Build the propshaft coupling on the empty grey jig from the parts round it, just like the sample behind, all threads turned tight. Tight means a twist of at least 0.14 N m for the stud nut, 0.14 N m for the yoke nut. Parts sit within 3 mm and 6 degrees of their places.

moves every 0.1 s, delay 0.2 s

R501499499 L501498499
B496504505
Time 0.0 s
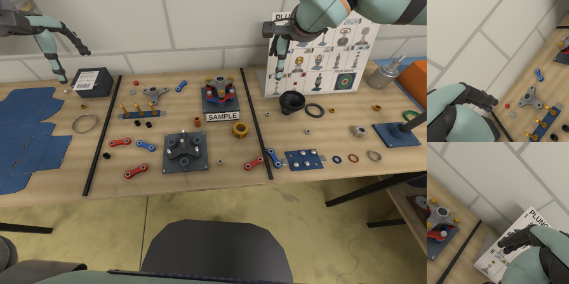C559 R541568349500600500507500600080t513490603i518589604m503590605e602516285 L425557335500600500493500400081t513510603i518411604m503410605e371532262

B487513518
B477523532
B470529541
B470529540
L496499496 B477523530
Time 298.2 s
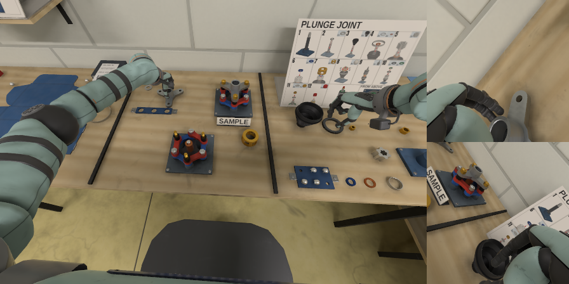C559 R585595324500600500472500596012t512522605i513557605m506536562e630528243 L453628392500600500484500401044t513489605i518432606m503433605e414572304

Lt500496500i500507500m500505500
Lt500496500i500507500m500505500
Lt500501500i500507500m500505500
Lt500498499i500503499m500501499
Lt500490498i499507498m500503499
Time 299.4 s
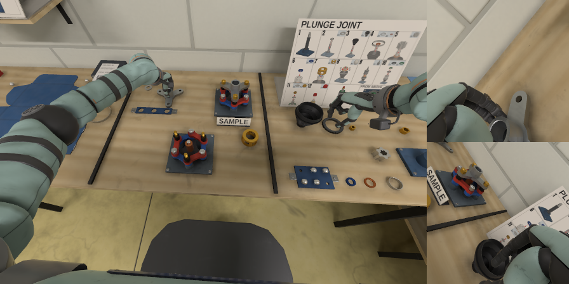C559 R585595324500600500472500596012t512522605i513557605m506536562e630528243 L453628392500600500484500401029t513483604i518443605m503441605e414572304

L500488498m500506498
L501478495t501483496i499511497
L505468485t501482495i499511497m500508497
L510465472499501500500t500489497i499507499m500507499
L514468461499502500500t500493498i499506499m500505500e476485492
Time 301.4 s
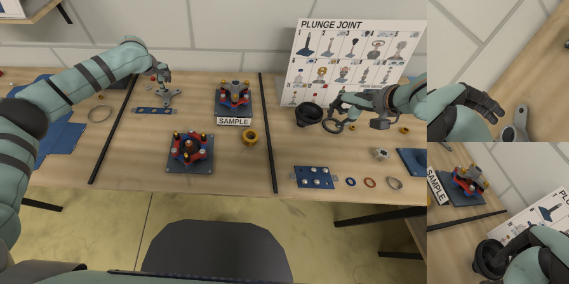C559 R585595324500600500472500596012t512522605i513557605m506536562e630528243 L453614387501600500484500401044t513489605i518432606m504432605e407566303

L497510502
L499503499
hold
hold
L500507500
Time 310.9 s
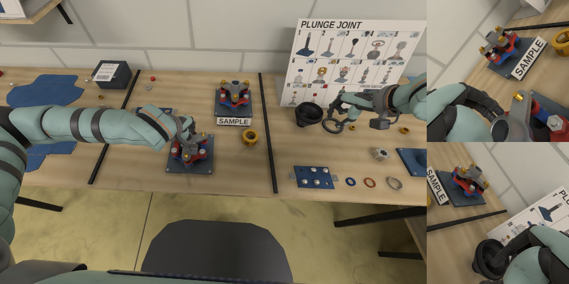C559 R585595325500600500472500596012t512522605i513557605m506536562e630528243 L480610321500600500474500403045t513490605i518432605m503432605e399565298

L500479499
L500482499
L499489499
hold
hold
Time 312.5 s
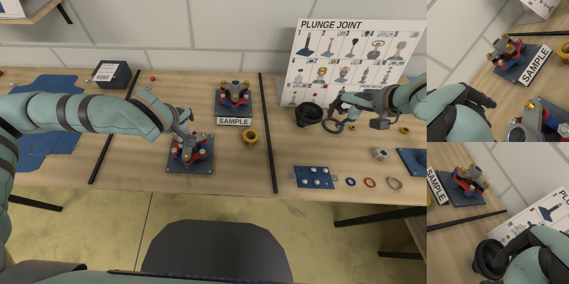C559 R585595325500600500472500596012t512522605i513557605m506536562e630528243 L480601321500600500474500403059t512510603i513412604m505464565e399559300

L495494511502497500500t500495501i499506501m500500499
L487491523503493499500t500490501i499511501
L472495532504487498500t500487501i500512501
L458502535506482497500t500488500i500508499
L447507528508480496500t500489500i500507499
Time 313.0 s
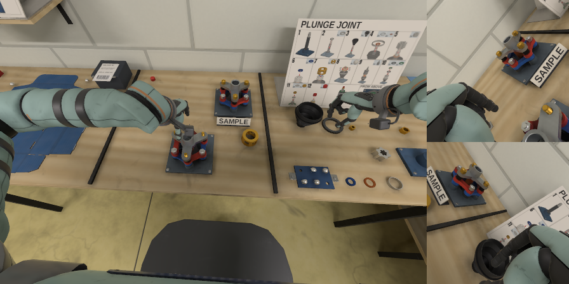C559 R585595325500600500472500596012t512522605i513557605m506536562e630528243 L474600330501600503485504401045t513501605i512423606m505463563e395558297

L441509519508479496500t500488500i500509500
L441509518507478495500t500488500i500512500
L443510520507478495500t500490500i500511500
L445510524507478494500t500499500i500503500
L446510527506478493500t500491498i501510498m500500498e489498484
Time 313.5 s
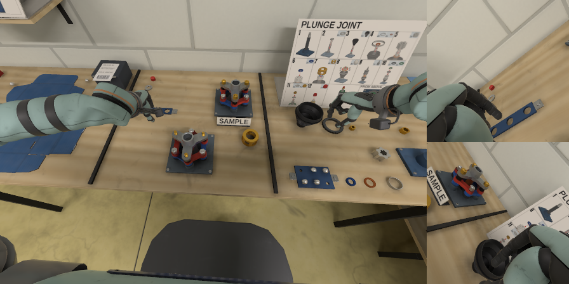C559 R585595325500600500472500596012t512522605i513557605m506536562e631528243 L445605344506598518525516404021t513484605i513437606m505463563e380558282

L446510529506478492500t500498500i500502500m500500499e493499489
L446510530507478492500t500496499i500506499e496503493
L446510531506479492500t501490498i501511497m500500498
L447510531506479491500t500501500i500499500m500500501
L447509531506479490500t500502501
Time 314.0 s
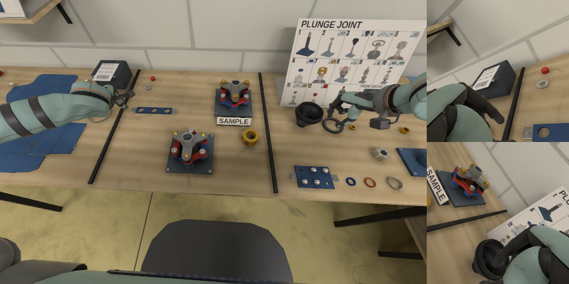C559 R585595324500600500472500596012t512522605i513557605m506536562e631528243 L415611361511594531563518424011t513478604i513446604m505464561e376557275

L447510531506479489500i499492502
L448510531505480489500e510511511
L448511530505481489500t500501500e513511516
L454515527505482489500
L463520522504485491500
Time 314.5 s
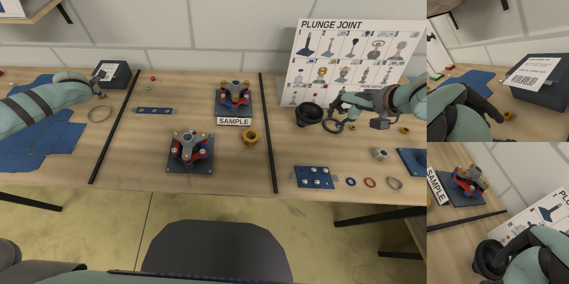C559 R585595325500600500472500596012t512522605i513557605m506536562e631528243 L386617380515588545589507455015t513480605i513441605m505463562e380563279

L478520514503491495500
L492517505501497498500
L500509500
L501502499
hold
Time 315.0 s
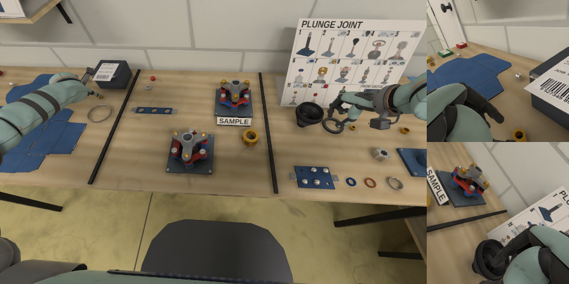C559 R585595324500600500472500596012t512522605i513557605m506536562e631528243 L375626386517585550595500468016t513480604i513441605m505463562e386569285

hold
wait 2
L501498499
L502498499
hold
hold
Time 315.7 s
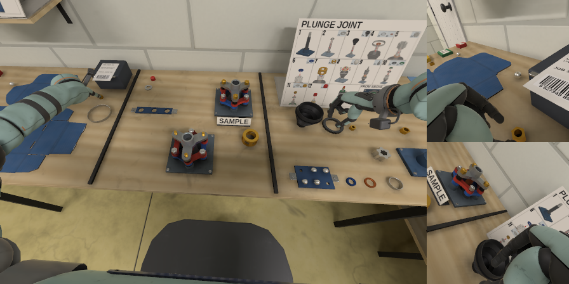C559 R585595324500600500472500596012t512522605i513557605m506536562e631528243 L376627387517585550595500468016t513480604i513441605m505463562e386570285

hold
L501498502500495500500
L501499506501490500500
L502503509501486500500
L502507509501485500500
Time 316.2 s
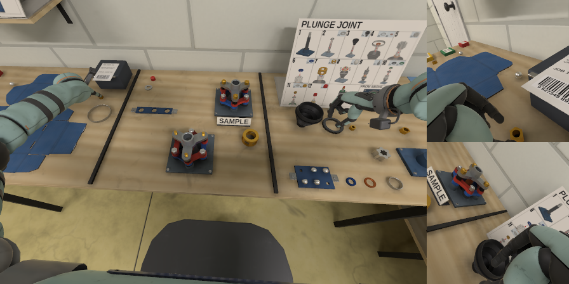C559 R585595324500600500472500596012t512522605i513557605m506536562e631528243 L376627388513585551597500475016t513480604i513441605m505463562e389571287

L502510505501490500500
L501512500
L500507498
L499501498500500501500
hold
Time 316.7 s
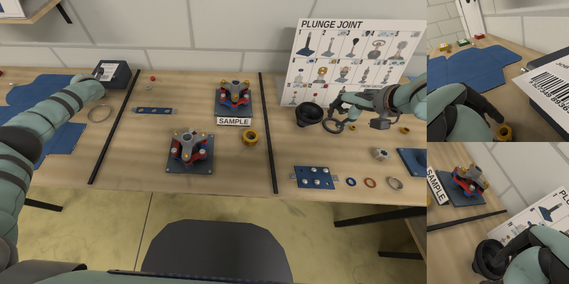C559 R585595324500600500472500596012t512522605i513557605m506536562e630528243 L376632391506584554599500490016t513480604i513441605m505463562e397575293

L501498499
Lt500497500i500503500
Lt500495500i500505500
Li500506500
Lt500496500i500506500
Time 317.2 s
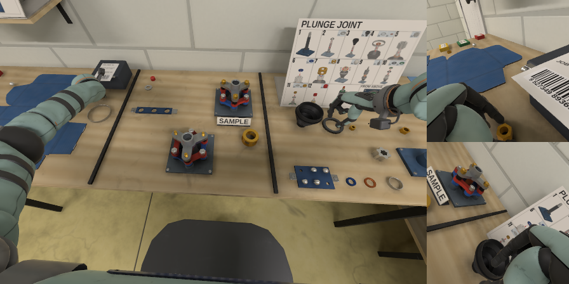C559 R585595324500600500472500596012t512522605i513557605m506536562e631528243 L376632391505584553599501489013t513478604i513443606m505463562e397575293

Lt500496500i500506500
Li501506500
Lt500499500i501503499
Lt500495499i501506498m500500499
Lt501493498i501507497m500500497
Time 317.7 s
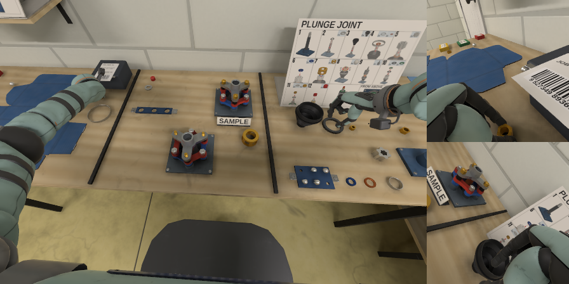C559 R585595324500600500472500596012t512522605i513557605m506536562e631528243 L376632391505584553599501489007t513475605i513449606m505463562e397575293

Lt501491498i501508498
Li501507498m500500497
Lt500492498m500500497
hold
hold
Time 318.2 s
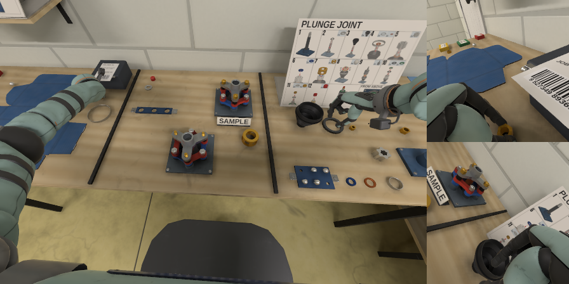C559 R585595324500600500472500596012t512522605i513557605m506536562e631528243 L376632391505584553599501489006t513475605i513449606m505463559e397575293

Lm500500497
L500493499
L501483498
L508474494498505501500e485487493
L520469486495512504500e476482486
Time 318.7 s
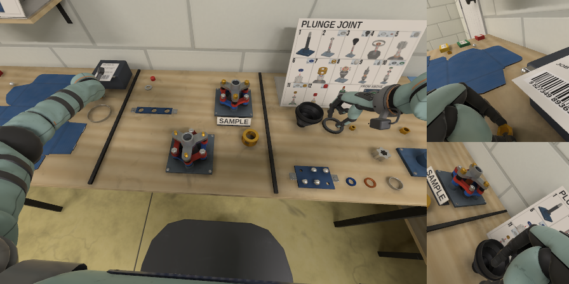C559 R585595324500600500472500596012t512522605i513557605m506536562e631528243 L376629391505584553599501489006t513474605i513449606m505463555e396574292

L532472478493519506500
L542480472491526507500
L547487469490530506500
L548490468491531505500
L548491468492531503500
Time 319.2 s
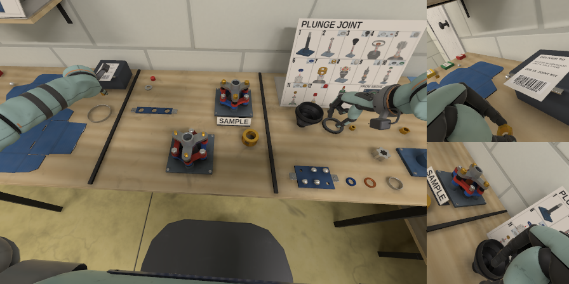C559 R585595324500600500472500596012t512522605i513557605m506536562e631528243 L395618379513592538588507452006t513474605i513449606m505463555e382565282

L549491468492532502500e489482489
L549491468493533501500
L549491468493533499500
L549491468494532497500t502493498m500499499
L548490469495532495500
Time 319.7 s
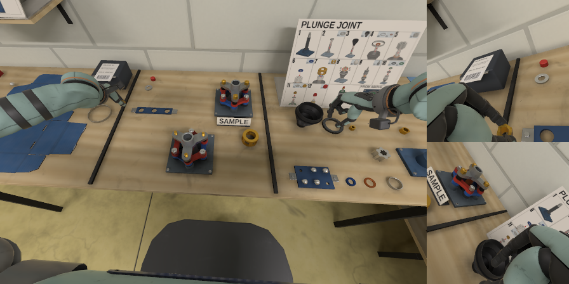C559 R585595325500600500472500596012t512522605i513557605m506536562e631528243 L421614361525596514546502411006t513474605i513449606m505463555e376557276

L548491469496533494500
L548491470497533493500
L549491471497532491500
L549491473498531489500
L547491476499529488500
